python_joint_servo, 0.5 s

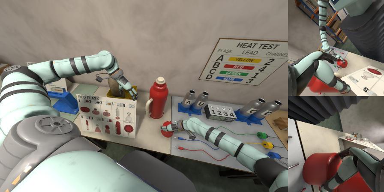R joints 51 27 -79 74 109 -41 -86, 410 17 68, 35 23 -91, -55 83 0, 81, tips 12 -12 102, 18 87 105, 3 83 105. L joints 38 87 -38 115 144 -79 -41, 355 282 343, 0 0 -100, 5 100 0, 76, tips 13 5 104, 18 -83 105, 3 -84 105. Torso joints 354. Base. Head 27 47. Camera 80 37 743, 59 31 -75, 45 -89 -1
right.servo_j([0.885, 0.463, -1.372, 1.294, 1.901, -0.715, -1.505])
right.gripper.move(0.081)
right.move_thumb(0.012, -0.012, 0.102)
right.move_index(0.018, 0.087, 0.105)
right.move_middle(0.003, 0.083, 0.105)
left.servo_j([0.671, 1.514, -0.668, 2.003, 2.511, -1.382, -0.711])
left.gripper.move(0.076)
left.move_thumb(0.013, 0.005, 0.104)
left.move_index(0.018, -0.083, 0.105)
left.move_middle(0.003, -0.084, 0.105)
torso.move(0.354)
base.move(0.000, 0.000, 0.000)
head.move(0.466, 0.818)

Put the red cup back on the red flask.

right.servo_j([1.083, 0.622, -1.473, 1.594, 1.586, -0.563, -0.875])
right.gripper.move(0.069)
right.move_thumb(0.013, 0.009, 0.106)
right.move_index(0.018, 0.076, 0.108)
right.move_middle(0.003, 0.078, 0.105)
left.servo_j([0.671, 1.516, -0.667, 2.005, 2.513, -1.382, -0.711])
left.move_index(0.018, -0.084, 0.105)
